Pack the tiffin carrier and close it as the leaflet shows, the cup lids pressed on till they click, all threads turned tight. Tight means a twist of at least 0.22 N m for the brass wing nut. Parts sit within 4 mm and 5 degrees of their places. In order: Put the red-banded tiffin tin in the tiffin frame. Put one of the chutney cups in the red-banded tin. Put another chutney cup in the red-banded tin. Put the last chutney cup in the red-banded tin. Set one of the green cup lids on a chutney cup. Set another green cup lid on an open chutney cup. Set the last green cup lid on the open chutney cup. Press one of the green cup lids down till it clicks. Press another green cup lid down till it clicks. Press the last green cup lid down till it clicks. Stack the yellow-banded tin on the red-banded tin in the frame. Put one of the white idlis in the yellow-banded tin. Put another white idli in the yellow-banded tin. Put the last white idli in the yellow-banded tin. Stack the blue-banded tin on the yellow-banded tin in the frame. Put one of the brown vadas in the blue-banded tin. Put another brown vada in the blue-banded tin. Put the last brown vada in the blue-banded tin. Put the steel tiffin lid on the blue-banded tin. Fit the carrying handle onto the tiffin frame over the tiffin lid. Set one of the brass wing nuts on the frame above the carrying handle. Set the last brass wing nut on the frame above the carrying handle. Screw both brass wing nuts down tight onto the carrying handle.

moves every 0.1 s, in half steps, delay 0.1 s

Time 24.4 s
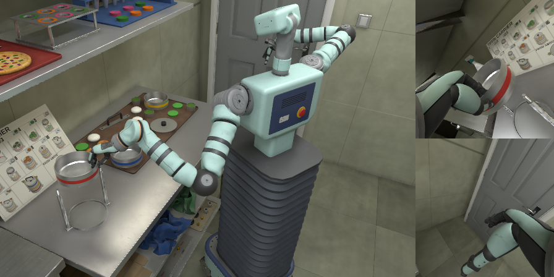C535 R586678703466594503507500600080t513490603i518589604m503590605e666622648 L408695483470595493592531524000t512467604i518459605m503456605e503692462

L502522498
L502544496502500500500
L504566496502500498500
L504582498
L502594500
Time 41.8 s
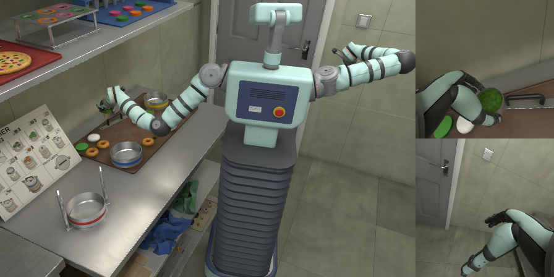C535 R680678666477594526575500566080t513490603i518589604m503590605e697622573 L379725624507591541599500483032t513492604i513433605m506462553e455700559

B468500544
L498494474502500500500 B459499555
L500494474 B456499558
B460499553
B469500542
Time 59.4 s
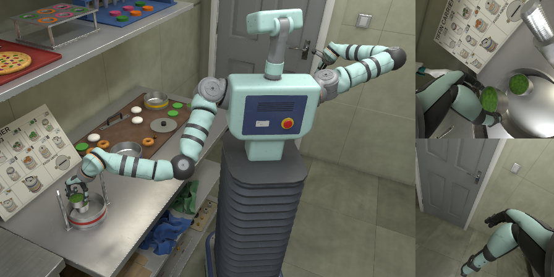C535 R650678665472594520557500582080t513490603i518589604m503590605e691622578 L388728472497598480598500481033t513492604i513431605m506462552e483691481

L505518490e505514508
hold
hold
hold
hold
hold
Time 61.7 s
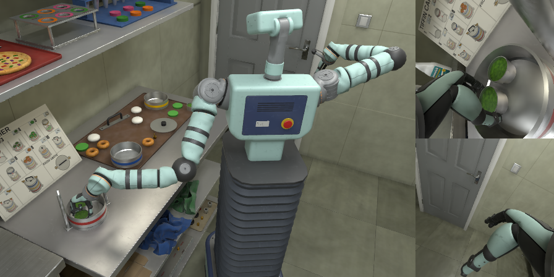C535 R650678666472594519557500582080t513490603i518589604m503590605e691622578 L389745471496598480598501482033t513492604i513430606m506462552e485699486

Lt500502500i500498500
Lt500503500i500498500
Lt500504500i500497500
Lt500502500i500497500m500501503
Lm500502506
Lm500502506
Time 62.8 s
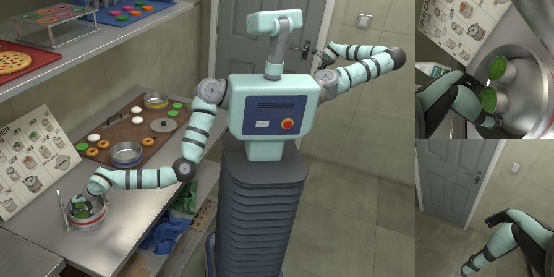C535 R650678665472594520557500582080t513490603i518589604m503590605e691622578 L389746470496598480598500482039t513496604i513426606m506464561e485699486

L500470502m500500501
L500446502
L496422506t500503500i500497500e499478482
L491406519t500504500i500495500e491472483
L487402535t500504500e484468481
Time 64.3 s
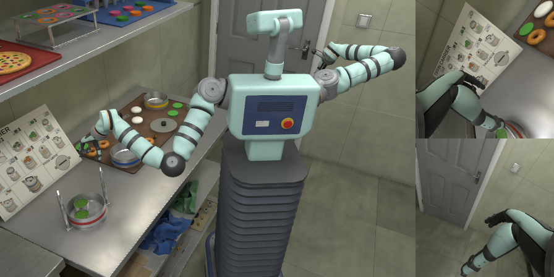C535 R650678666472594520557500582080t513490603i518589604m503590605e691622578 L390711519495598480597500474046t513501604i513421606m506463562e474692486

L533508606500508498500
L536508603500508496500e473520538
L538508601500508496500e471522544
L538510601500510496500
L542510601498510496500
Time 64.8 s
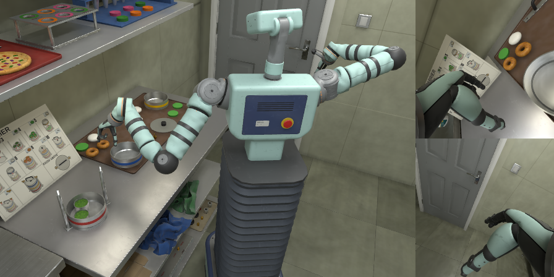C535 R650678666472594519557500582080t513490603i518589604m503590605e691622578 L400714548495598480594498467046t513501604i513421606m506463562e467698495

L544508599498508496500
L546508597500510496500
L548510596502512496500
L550510596502512496500
L552508594502514496500
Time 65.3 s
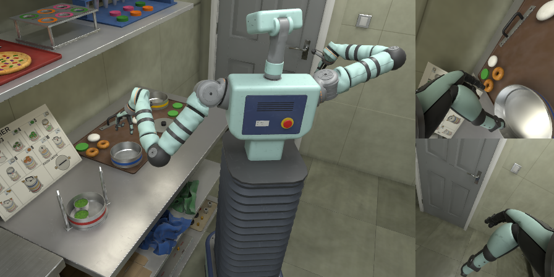C535 R650678666472594519557500582080t513490603i518589604m503590605e691622578 L412718576496598478591494458046t513501604i513421606m506463562e459702511

L552506592504514494500
L554506592505516494500
L556508592506518496500
L557508590508520497500
L557506590508520495500
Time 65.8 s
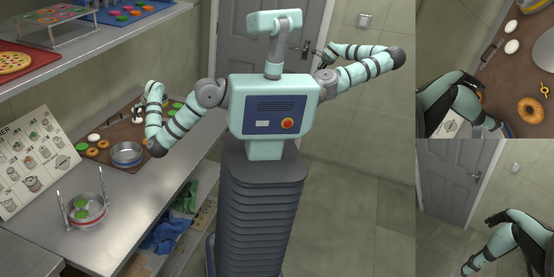C535 R650678666472594519557500582080t513490603i518589604m503590605e691622578 L427721602497598481583492445046t513501604i513421606m506463562e455707531

L557506590508522495500
L559506588510522495500
L559506588510522497500
L559506588510522497500
L559506588510522495500
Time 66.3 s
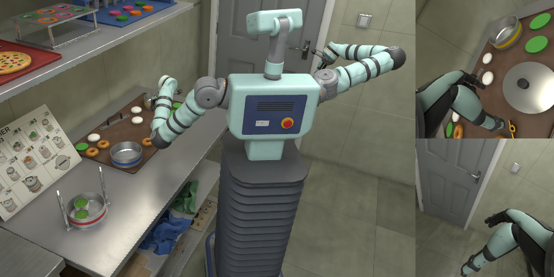C535 R650678666472594519557500582080t513490603i518589604m503590605e691622578 L443723628497599488570494429046t513501604i513421606m506463562e457709549

L559508588510522495500
L559508588510520497500
L559506586508518497500
L561508585506518498500
L561510587506516496500
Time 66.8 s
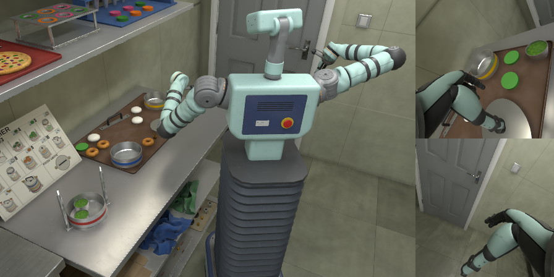C535 R650678666472594519557500582080t513490603i518589604m503590605e691622578 L460726654497600496555498417046t513501604i513421606m506463562e462708568

L561510587506514496500
L559512586504512498500
L557516586504510498500
L550524576504508498500
L539530559
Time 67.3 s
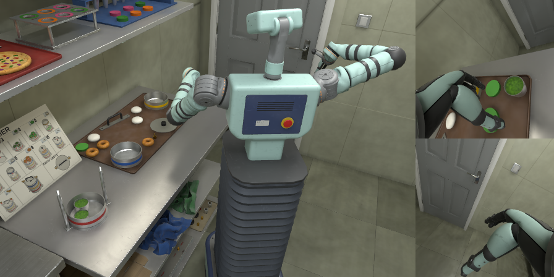C535 R650678666472594519557500582080t513490603i518589604m503590605e691622578 L477730679499600498544499410046t513501604i513421606m506463562e471703588

L523528538
L512522521
hold
L498502500
L498500498
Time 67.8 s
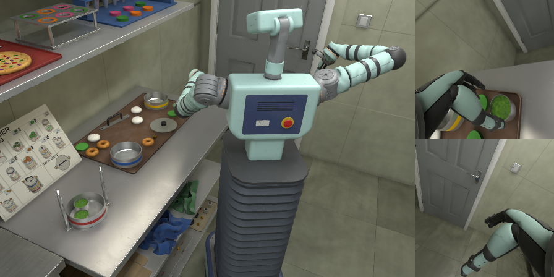C535 R650678666472594519557500582080t513490603i518589604m503590605e691622577 L484736689499600499543499410046t513501604i513421606m506463562e477700596

hold
hold
hold
L500498494
hold
hold
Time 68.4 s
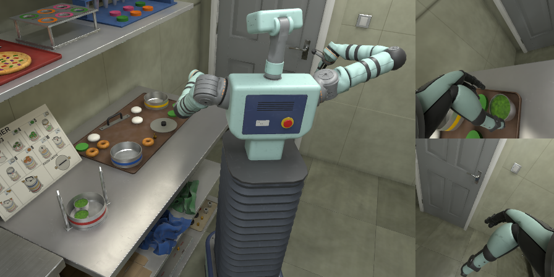C535 R650678666472594519557500582080t513490603i518589604m503590605e691622577 L484737689500600499543500410046t513501604i513421606m506463562e477700595

hold
L498510496
L498524496
L498536496
L498540496
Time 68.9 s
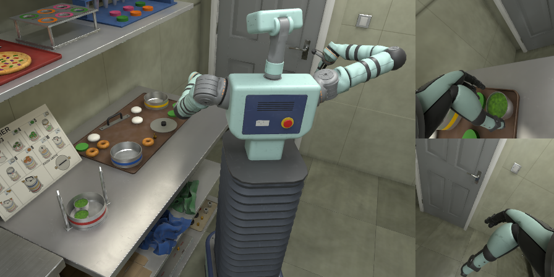C535 R650678666472594519557500582080t513490603i518589604m503590605e691622577 L483741689500600499543500410046t513501604i513421606m506463562e477700595

L498530496
L498518498
hold
hold
hold
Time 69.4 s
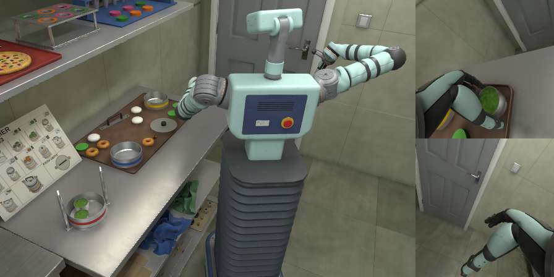C535 R650678666472594519557500582080t513490603i518589604m503590605e691622577 L483747689500600499543500410046t513501604i513421606m506463562e478701594

L498498496t500495500i500504500
hold
Lt500495500i500504500
Lt500495500i500504500
Lt500496500i500504500
Lt500496500i500504500
Lt500496500i500504500
Li500504500
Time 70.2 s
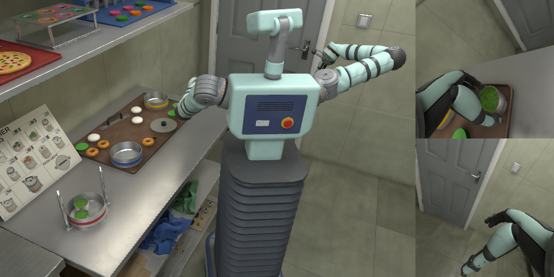C535 R650678666472594519557500582080t513490603i518589604m503590605e691622577 L483747689500600499543500410035t513493604i513428606m506463562e478702594

Lt500499500i500501500
Lt500495500i500505500m500500499
Lt501491500i501509500m500500497
Lt501490499i501511499
Lt501489499i501512499m500500497
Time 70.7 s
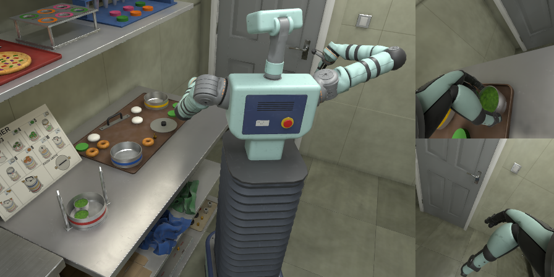C535 R650678666472594519557500582080t513490603i518589604m503590605e691622577 L483747689500600499543500410032t513492605i513430606m506463561e478702594

Lt500489499m500500497
Lt500488499
Lm500500497
hold
L500490498
L500480498m500500498e490494503
L498460496e486492503
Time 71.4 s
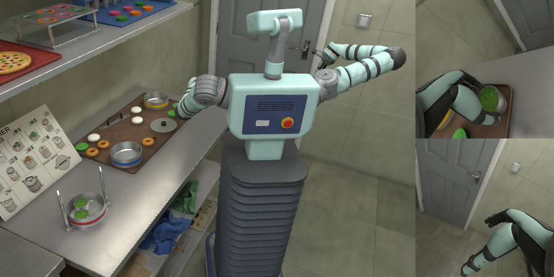C535 R650678666472594519557500582080t513490603i518589604m503590605e691622577 L483747689500600499543500410032t513491604i513431605m506463556e478702594

L498436494
L493420483m500499498
L483418461
L471428440500502500500
L458444423
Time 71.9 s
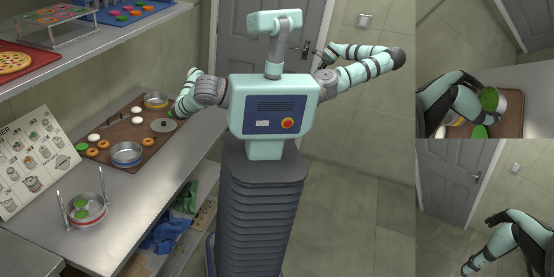C535 R650678666472594519557500582080t513490603i518589604m503590605e691622577 L482730684500600500543500410032t513491604i513431605m506462553e474701592

L449462414
L443474410
L438480409500502498500e452508424
L438484409e449502420
L439488411498502500500
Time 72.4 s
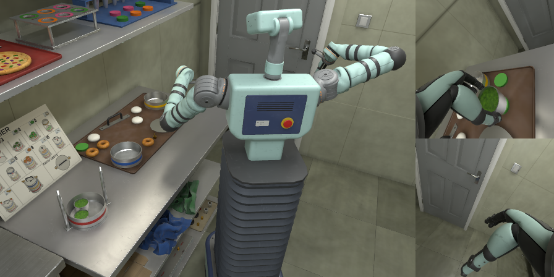C535 R650678666472594519557500582080t513490603i518589604m503590605e691622577 L468720662500600501541501409032t513491604i513431605m506462553e462706574

L439490411
L441490410498504500500
L440492408
L438492409498502500500
L438492409500504500500
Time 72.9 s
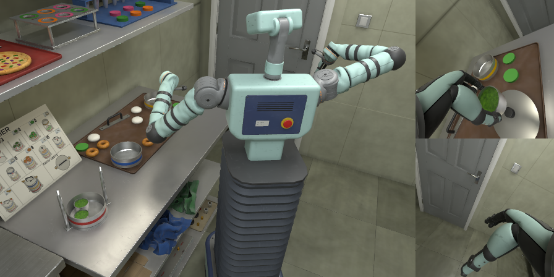C535 R650678666472594519557500582080t513490603i518589604m503590605e691622578 L451718637500600501539500408032t513491604i513431605m506462553e451704549

L440494408e498486406
L442494408498502500500e507488411
L442494408
L442494408
L444494408500500500500
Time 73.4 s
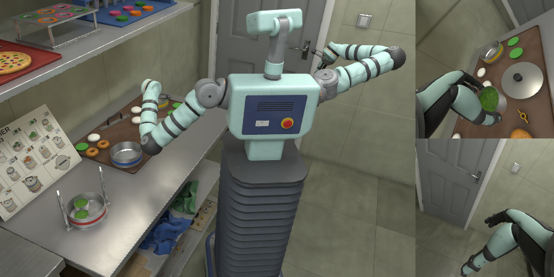C535 R650678666472594519557500582080t513490603i518589604m503590605e691622578 L435716612500600500536500407032t513491604i513431605m506462553e450700522

L446494408e526488428
L446494406e529488435
L448494406e529486441
L450492408498498500500e528484448
L452494406498496500500e526484452
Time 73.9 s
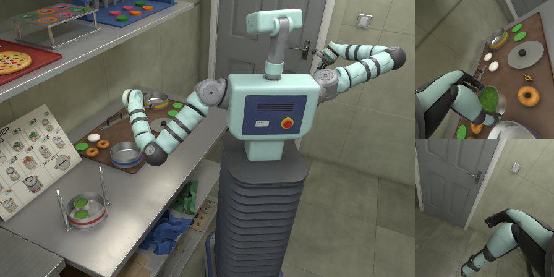C535 R650678666472594519557500582080t513490603i518589604m503590605e691622578 L420715586501600501536501407032t513491604i513431605m506462553e458696503

L454492405e526484454
L454490403500496502500e525482460
L456490403e523482464
L460490405498496500500e520480468
L462490403e516480473
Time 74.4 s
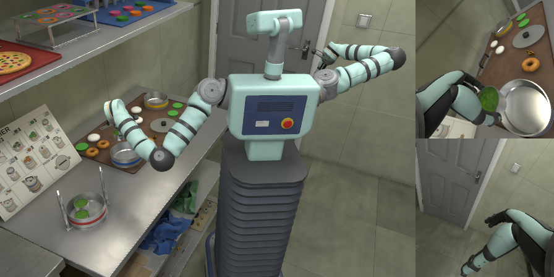C535 R650678666472594519557500582080t513490603i518589604m503590605e691622578 L407713559500600501539501408032t513491604i513431605m506462553e465691491

L462490403498496500500e514480475
L464490403e512480477
L466490400498496500500e509480481
L468492400
L472494400
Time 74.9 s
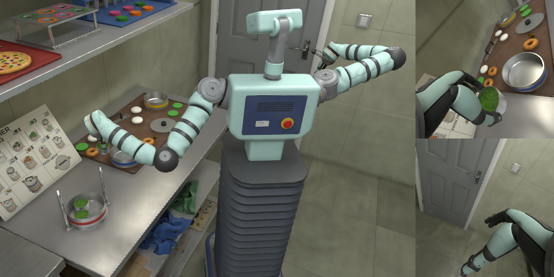C535 R650678666472594519557500582080t513490603i518589604m503590605e691622578 L397711531500600501542500409032t513491604i513431605m506462553e469686484

L474496400500498500500
L476498400
L482508401e490488499
L490520402
L505538413
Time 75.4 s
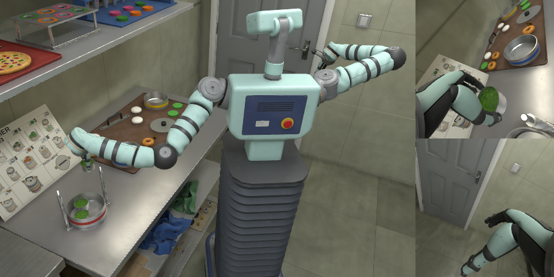C535 R650678665472594519557500582080t513490603i518589604m503590605e691622578 L390711502501600502543501410032t513491604i513431605m506462553e468680481

L522558430t501488499
L532568447
L535564465
L530552479
L521534488
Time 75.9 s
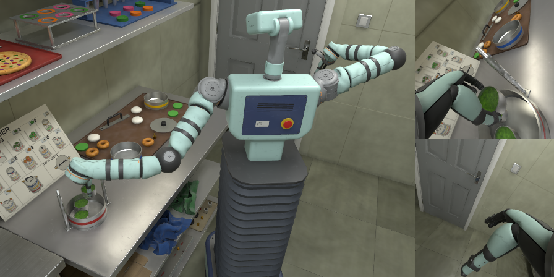C535 R650678665472594520557500582080t513490603i518589604m503590605e691622578 L396727484501600501543501410032t513491604i513431605m506462553e472684481

L512516495
L506504500498500500500
hold
hold
hold
